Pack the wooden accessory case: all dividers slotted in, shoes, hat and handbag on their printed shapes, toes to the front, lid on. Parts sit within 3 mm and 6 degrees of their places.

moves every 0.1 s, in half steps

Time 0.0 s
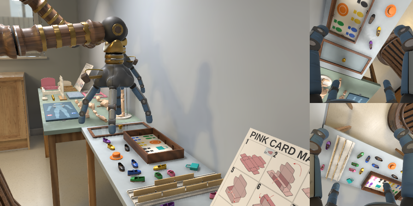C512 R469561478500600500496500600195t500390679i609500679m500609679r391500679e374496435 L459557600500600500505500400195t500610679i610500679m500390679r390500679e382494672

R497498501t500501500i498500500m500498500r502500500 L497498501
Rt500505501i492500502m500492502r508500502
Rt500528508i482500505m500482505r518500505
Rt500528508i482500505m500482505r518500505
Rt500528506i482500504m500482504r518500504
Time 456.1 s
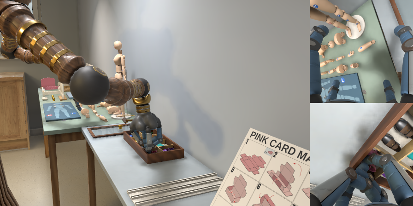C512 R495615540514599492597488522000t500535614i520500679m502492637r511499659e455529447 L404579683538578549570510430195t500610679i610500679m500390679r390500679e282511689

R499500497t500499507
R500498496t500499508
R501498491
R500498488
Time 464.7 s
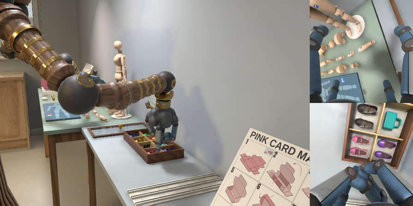C512 R506606537493598516598510482000t500535614i490499659m500492637r481500678e450533443 L404579683538578550570510430195t500610679i610500679m500390679r390500679e282511689

R465506530469434481500e558454544
R466508529471436487500t500499507e555458552
R471506525473446491500t500499506e548462552
R478502517480462495500
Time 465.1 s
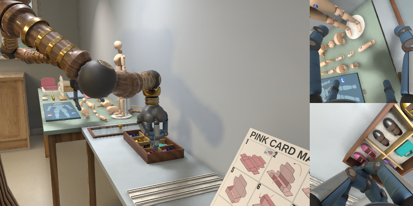C512 R499608544504600491594499533000t500535614i491499659m500492638r481500678e461524452 L404579683538578550570510430195t500610679i610500679m500390679r390500679e282511689

R485500510488476497500t500499507
Rt500499508
R499498497498498499500
R499498497500500500500
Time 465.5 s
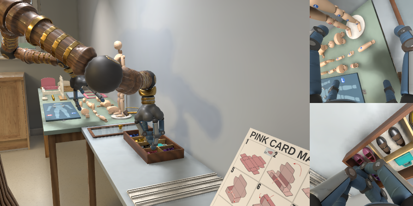C512 R497608545507599486590500543000t500535614i491499659m500492637r481500678e464522456 L404579683538578549570510430195t500610679i610500679m500390679r390500679e282511689

Rt500499508
Ri488501487
Rt500499507
R499502497t500499506i488501487
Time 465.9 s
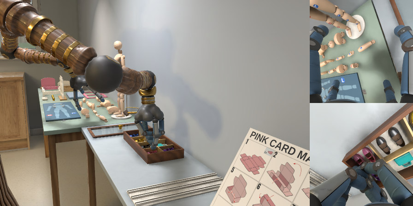C512 R497608545507599486590500544000t500535614i491499659m500492638r481500678e464522456 L404579683538578549570510430195t500610679i610500679m500390679r390500679e282511689

R500510496
R500518496t500499507
R499522497t500499508
R498520499
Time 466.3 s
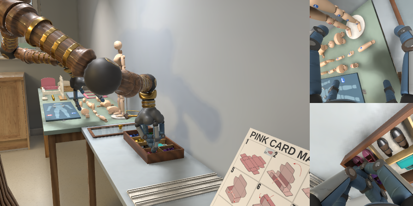C512 R498612545507599486590500543000t500535613i490499659m500492637r481500678e463524457 L404579683538578549570510430195t500610679i610500679m500390679r390500679e282511689

R498516499
Rt500499508
R498502496
R499500497t500499507
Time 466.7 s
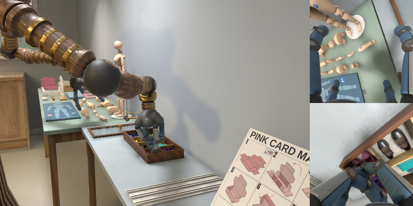C512 R497614545507599486590500544000t500535614i490499659m500492638r481500678e463525457 L404579683538578549570510430195t500610679i610500679m500390679r390500679e282511689

R503500499t500499506
R504498500
Rt500499507
R498494499t500499508r499501501
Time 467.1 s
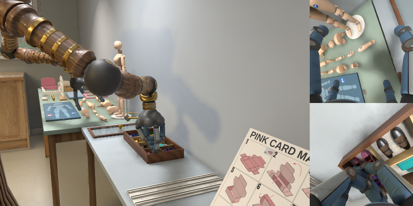C512 R498614545507599486590500543000t500535613i490499659m500492637r481500678e463525457 L404579683538578549570510430195t500610679i610500679m500390679r390500679e282511689

R497488498
R498482496
R498480496t500499508
R499484497
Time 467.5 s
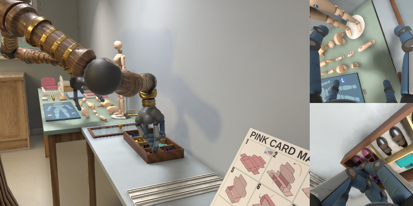C512 R498611545507599486590500544000t500535614i490499659m500492638r480500679e463524457 L404579683538578549570510430195t500610679i610500679m500390679r390500679e282511689

Rt500499507
R498498499t500499506
hold
Rt500499507
R499496497498500499500t500499508
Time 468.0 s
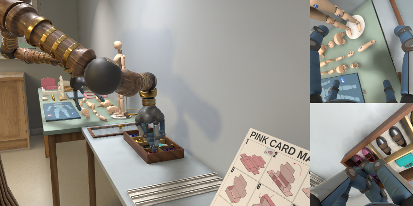C512 R498610545507599486590500544000t500535613i490499659m500492637r480500679e463523457 L404579683538578549570510430195t500610679i610500679m500390679r390500679e282511689

R501492498493500496500e513486517
R502494501485500493500
R505498503476500490500t500499508
R507502504473500486500
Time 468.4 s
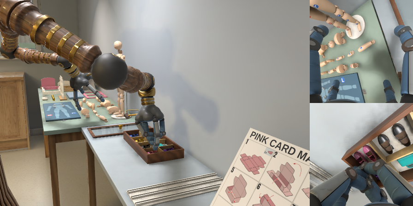C512 R499610545513595473590500544000t500535614i490499659m500492638r480500679e467521464 L404579683538578550571510430195t500610679i610500679m500390679r390500679e282511689

R505504503478500487500t500499507
R503512499485500491500t500499506
R501522498
R499524495498500499500t500499507
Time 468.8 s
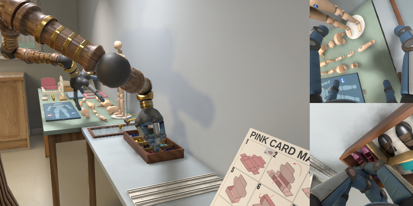C512 R500613546518591464590500543000t500535613i490499659m500492637r480500679e468521472 L404579683538578549570510430195t500610679i610500679m500390679r390500679e282511689

R498520496t500499508
R498514499e503500511
Re505496508
Rt500499508r501499499
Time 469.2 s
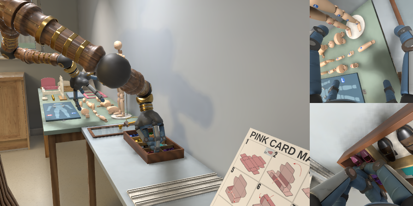C512 R500616546518591463590500543000t500535614i490499659m500492637r479500680e468521473 L404579683538578549570510430195t500610679i610500679m500390679r390500679e282511689

R498500499
R497500501t500499507r503500498
R495500504t500499506r503500498
R495498504r504500498
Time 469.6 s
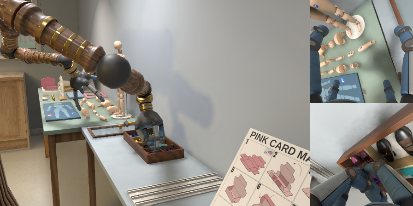C512 R500616546518591464590500543000t500535613i490499659m500492637r480500679e468521474 L404579683538578550570510430195t500610679i610500679m500390679r390500679e282511689

R496498502t500499507r504501499
R498494499t500499508r502501500
R499488497r500500501
R500484496500500500500r499500500
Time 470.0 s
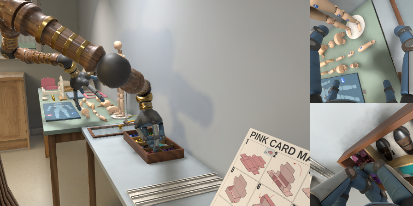C512 R499614547518591464590500544000t500535613i490499659m500492637r482500679e469521474 L404579683538578549570510430195t500610679i610500679m500390679r390500679e282511689

R499482497t500499508r499500500
R499484497r499500500
Rt500499507
Rt500499506
hold
Rt500499507
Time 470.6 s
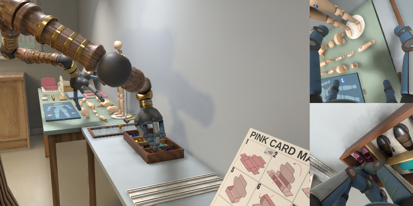C512 R500612547518591464590500544000t500535613i490499659m500492637r481500679e469520473 L404579683538578549570510430195t500610679i610500679m500390679r390500679e282511689

Rt500499508i513501511r515500492
Rr516500491
Ri514501511r515500491
Ri515501510r515500491
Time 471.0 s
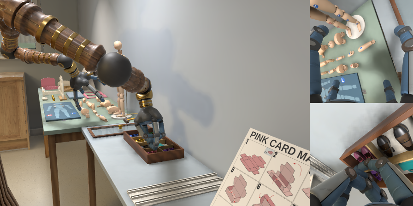C512 R500612547518591463590500544000t500535614i505499671m500492638r489500674e469520473 L404579683538578549570510430195t500610679i610500679m500390679r390500679e282511689

Ri515501509r515500490
Rt500499506i512500507r514500490
Rr514500489
Rr513500489
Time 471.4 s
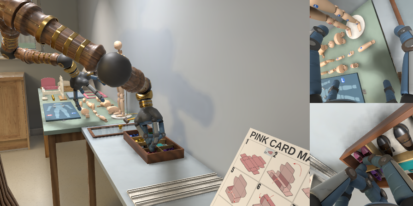C512 R500612547518591463590500544000t500534614i518500678m500492639r506500662e469520473 L404579683538578549570510430195t500610679i610500679m500390679r390500679e282511689

Ri503500501r512500488
Rt500500507i504500501r512500488
Rt500500508i505501501r512500487
Ri506501501
Ri506501502r512500487
R499494497i505501503
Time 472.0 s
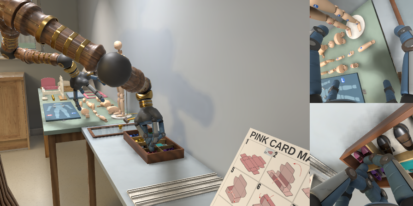C512 R500612547518591463590500544000t500535614i521500678m501492638r509500659e469520473 L404579683538578549570510430195t500610679i610500679m500390679r390500679e282511689

R499486497t500499506i503500503
R501480498501498498500i500500502
R503476495505496496500i497499499
R508482491512494491500t500499507i496499498
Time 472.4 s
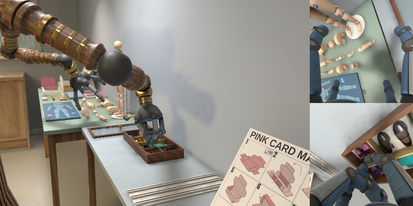C512 R500608546520592465589498545000t500535614i523500681m501492638r509500659e470519471 L404579683538578549570510430195t500610679i610500679m500390679r390500679e282511689

R512492488520488486500t500499508
R514498485521486485500e488494434
R514502485521486485500e487496441
R508510491514490488500e486502457
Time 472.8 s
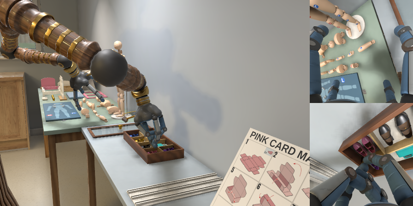C512 R504607544532593481584481552000t500535614i520500679m501492637r510499659e467518457 L404579683538578549570510430195t500610679i610500679m500390679r390500679e282511689

R503520495509496493500
R503524499504498498500t500499507
R501522498t500499506
R500516500
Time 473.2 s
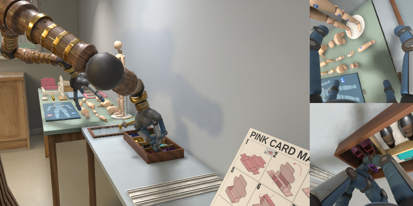C512 R505612544536592485582477553000t500535614i520500679m501492638r510499659e465520455 L404579683538578549570510430195t500610679i610500679m500390679r390500679e282511689

R500508500t500499507
hold
R500498496t500500508m499493490
R501498494
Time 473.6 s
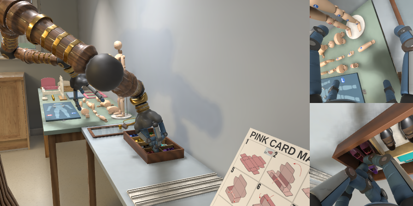C512 R505613545536592485582477553000t500535614i520500679m501492637r510499659e465521455 L404579683538578549570510430195t500610679i610500679m500390679r390500679e282511689

R502498492
R502498492t500499508
R500498493t500499507
R499494495t500499506
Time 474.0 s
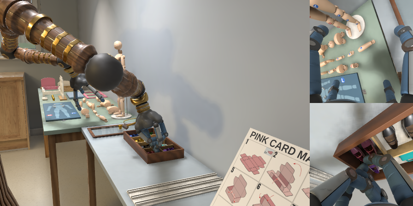C512 R505613543536592485582477553000t500535614i520500679m501492638r510499659e464520454 L404579683538578549570510430195t500610679i610500679m500390679r390500679e282511689

R497488498
R496484500t500499507
R497482498t500499508
R497484498
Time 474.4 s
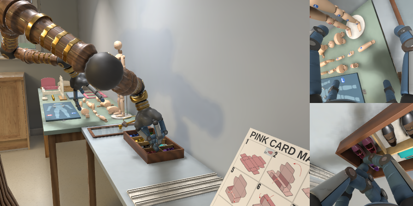C512 R505610543536592485582477553000t500535614i520500679m501492637r510499659e465519454 L404579683538578549570510430195t500610679i610500679m500390679r390500679e282511689

hold
R499498497
hold
Rt500499507
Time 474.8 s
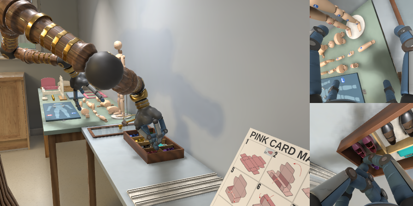C512 R505609543536592485582477553000t500535614i520500679m501492638r510499659e465519453 L404579683538578549570510430195t500610679i610500679m500390679r390500679e282511689

R501498498501502503500t500499506
R503498499502502504500e503494502
R504496500505504510500t500499507
R511494502510506518500t500500508
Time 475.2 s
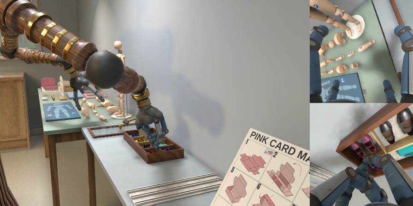C512 R506609544531594486584479551000t500535613i520500679m501491637r510499659e465518453 L404579683538578549570510430195t500610679i610500679m500390679r390500679e282511689

R514494504513508524500
R517494503514510527500
R519494504514510527500t500499508
R518492501513510524500
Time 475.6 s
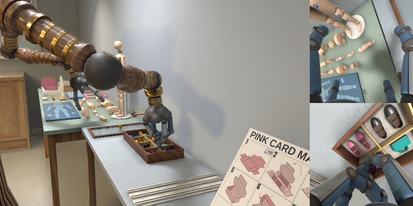C512 R509608545512599495590492543000t500535614i520500679m501492638r510499659e464519453 L404579683538578549570510430195t500610679i610500679m500390679r390500679e282511689

R513494501511508521500t500499507
R507496500508506514500t500499506
R503498499503502507500
R501498498501500503500t500499507
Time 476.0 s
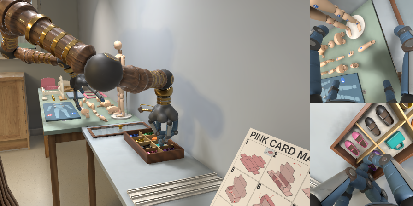C512 R511607546500600500592500539000t500535614i520500679m501492638r510499659e464520454 L404579683538578549570510430195t500610679i610500679m500390679r390500679e282511689

Rt500499508
hold
hold
R499500502503500499500
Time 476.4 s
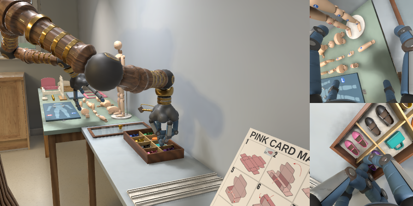C512 R511607546500600500592500539000t500535614i520500679m501492637r510499659e464520454 L404579683538578549570510430195t500610679i610500679m500390679r390500679e282511689

R504500505506500501500
R510502511511500504500t500499507e499504502
R513502517516500508500t500499506e498506503
R518504520523500509500e492514505
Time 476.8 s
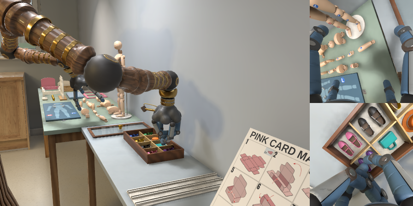C512 R513608549496600508592500539000t500535614i520500679m501492638r510499659e464521454 L404579683538578549570510430195t500610679i610500679m500390679r390500679e282511689

R521504524524500510500t500499507
R519504523523498509500t500500508
R514504520521498508500
R512502512516500505500
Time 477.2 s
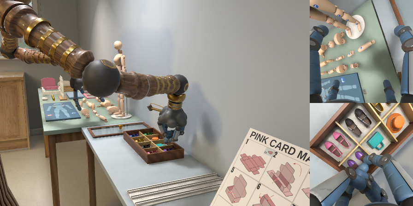C512 R517609555489596524592501540000t500535614i520500679m501492637r510499659e462525456 L404579683538578550570510430195t500610679i610500679m500390679r390500679e282511688

R508500507509500501500
R501500503504500500500r512501487
Rt500499507
R499498497t500499506r512501487
hold
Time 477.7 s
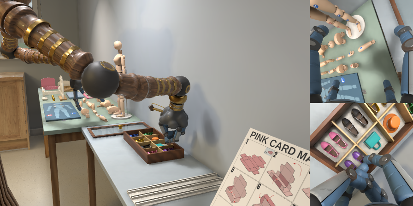C512 R518609556488595528592500540000t500535614i520500679m501492638r510499659e461526456 L404579683538578549570510430195t500610679i610500679m500390679r390500679e282511688

R499500497t500499507
R499506497t500499508
R499514497
R498522499
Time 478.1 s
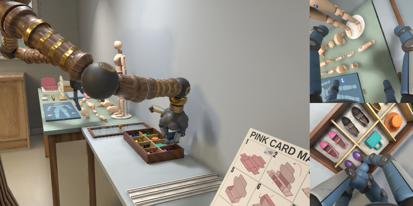C512 R518611556488595528592500540000t500535614i520500679m501492637r510499659e461527457 L404579683538578549570510430195t500610679i610500679m500390679r390500679e282511689

R498524499
R497516498
R498508496t500499507
R499504497t500499506
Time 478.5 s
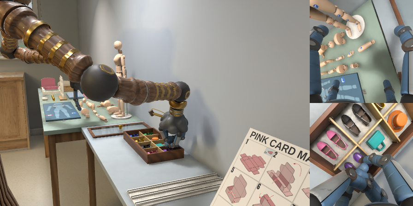C512 R518615556488595528592500540000t500535614i520500679m501492638r510499659e460529458 L404579683538578549570510430195t500610679i610500679m500390679r390500679e282511689

R499500497
R501498494t500499507i499501500
R502498492t500499508i499501499
R501498491
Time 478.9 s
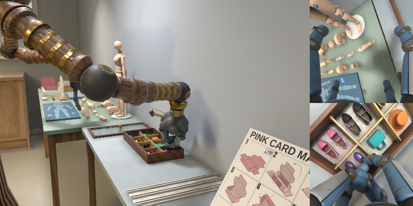C512 R518615556488595528592500540000t500535614i520500679m501492637r510499659e460529458 L404579683538578549570510430195t500610679i610500679m500390679r390500679e282511689

Ri498501499
R499492497i499500500
R497486501i500500501e509490501
R497480501t500499507
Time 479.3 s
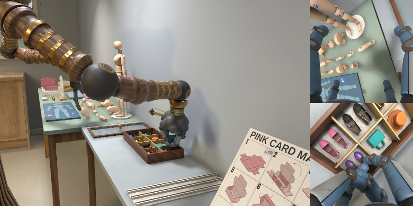C512 R518614555488595528592500540000t500535614i519501679m501492638r510499659e460528457 L404579683538578549570510430195t500610679i610500679m500390679r390500679e282511689

R498480499t500499506
hold
R499496497t500499507
Rt500499508
R498498499t500500508
hold
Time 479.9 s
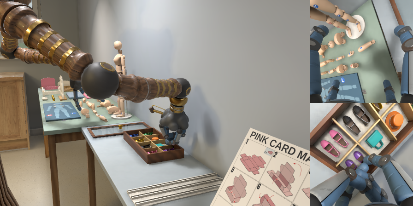C512 R518611555488595528592500540000t500535614i520501679m501492637r510499659e461527456 L404579683538578549570510430195t500610679i610500679m500390679r390500679e282511689

R498496499
R499490497t500499508
R500480496500502500500t500499506
R501472491500504500500
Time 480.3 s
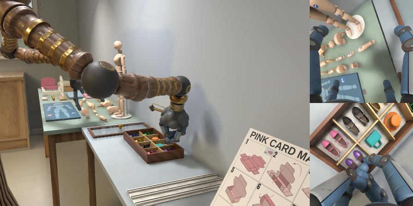C512 R518608555488595528592500539000t500535614i520501679m501492638r510499659e461526455 L404579683538578549570510430195t500610679i610500679m500390679r390500679e282511689

R501470487499514502500
R504474481497528505500t500499507
R506488475493546508500t500499508e495500485
R506502471492560509500e487508483
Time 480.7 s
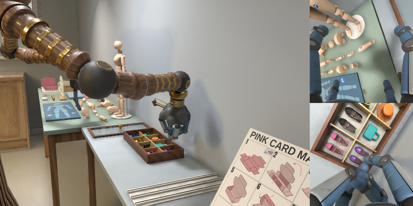C512 R520605551492596527599505512000t500535614i520501679m501492637r510499659e460526451 L404579683538578549570510430195t500610679i610500679m500390679r390500679e282511689

R507510469495568509500e478520482
R507512469497574510500e473528483
R505514468497576510500e469532486
R505516468497576510500t500499507e467534489
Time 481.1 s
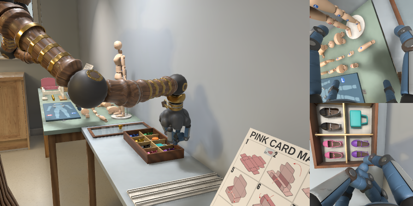C512 R522608544500596527590512457000t500535614i520501679m501492638r510499659e454531447 L404579683538578549570510430195t500610679i610500679m500390679r390500679e282511689

R506518466499578509500t500499506e466536491
R507516469502576508500e465536493
R506514471502566508500t500499507
R504514477503556507500t500499508i500499499
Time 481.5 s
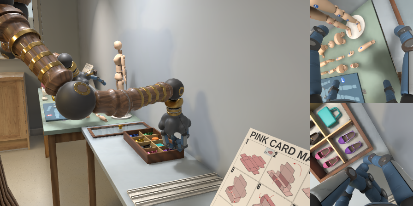C512 R523611538507596526558517420000t500535613i519500679m501492637r510499659e446539445 L404579683538578549570510430195t500610679i610500679m500390679r390500679e282511689

R503512483502540504500
R502506489502524501500
R500502493500510500500
hold
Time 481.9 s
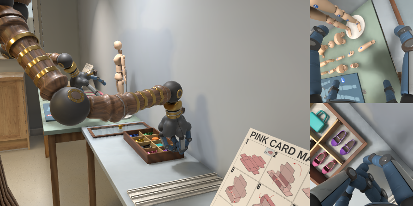C512 R524613536510596525539520410000t500535614i520500679m501492638r510499659e442543446 L404579683538578550570510430195t500610679i610500679m500390679r390500679e282511689

R498498499t500499507
R497498501500500500500t500499506
hold
Rt500499507
R499496497t500499508
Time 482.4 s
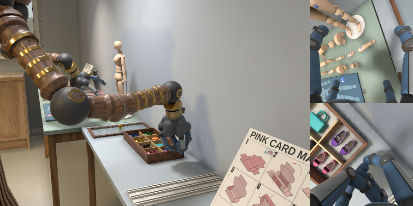C512 R524613536510596525539519410000t500535613i520500679m501492637r510499659e442543446 L404579683538578550570510430195t500610679i610500679m500390679r390500679e282511689

R499492497
R498484496e508490495
R494474499t500499508e509488493
R484466511498500499500e509492501
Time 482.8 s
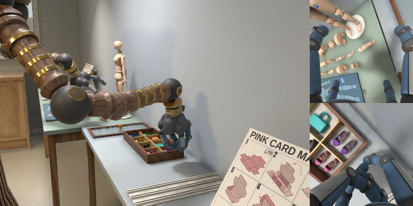C512 R524610536511596525539519410000t500535614i520500679m501492637r510499659e442542444 L404579683538578550570510430195t500610679i610500679m500390679r390500679e282511689

R473464530497500501500t500499507e513494510
R455470555496500502500t500499506e518498525
R440478576493500503500e520502540
R428486592492500505500t500499507e523504556
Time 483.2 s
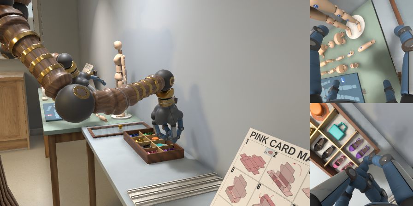C512 R515603547509597522539517409000t500535613i520500679m501492638r510499659e445542449 L404579683538578550571510430195t500610679i610500679m500390679r390500679e282511689

R423488601492500505500t500499508e525504567
R421490604492500502500e526502574
R422490602492500502500e525500578
R429492590493500503500t500499508e522498576
